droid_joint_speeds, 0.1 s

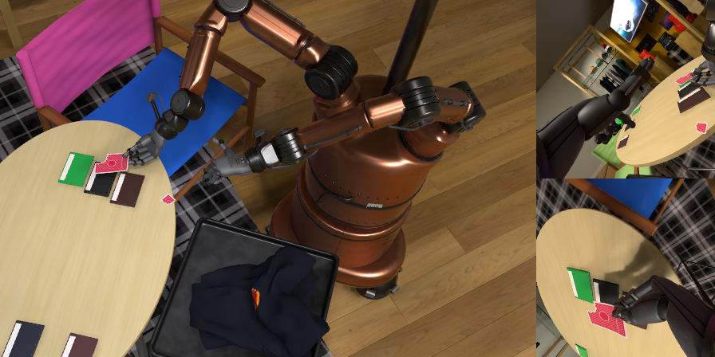R joints 109 50 73 115 42 -36 85, 367 -622 858, 76 -64 -7, -6 4 -100, 0, tips 13 33 106, 18 43 106, 3 41 107, -10 38 102. L joints -42 58 12 86 21 -17 -42, 438 -365 973, 29 -43 -85, -47 71 -52, 0, tips 97 -34 42, 18 -48 105, 5 -37 62, -8 -34 56. Torso joints 24. Camera 1209 -96 2262, -54 -9 -84, -29 95 8

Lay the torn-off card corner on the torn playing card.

[0.00, 0.00, 0.00, 0.00, 0.00, 0.00, 0.00, 1.00, 0.000, 0.000, 0.000, 0.000, 0.000, 0.000, 0.000, 0.000, 0.000, 0.000, 0.000, 0.000, -0.02, 0.53, 0.15, -0.32, -0.26, -0.22, 0.03, 1.00, 0.000, 0.000, 0.000, 0.000, 0.000, 0.000, 0.000, 0.000, 0.000, 0.000, 0.000, 0.000, 0.000]
